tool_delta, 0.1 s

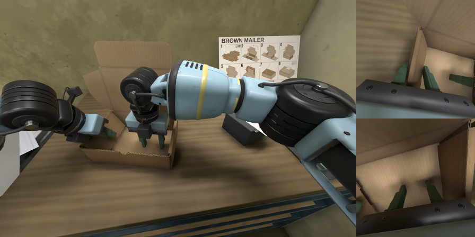R -84 338 273, 0 100 0, 99 0 -14, 50. L -240 314 294, 13 87 48, 99 -9 -11, 38. Base. Head -1 40. Camera 353, 0 64 77, 100 0 0

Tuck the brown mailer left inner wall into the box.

R501501513499500500501 L497493508507506505486 B500500500 E500499
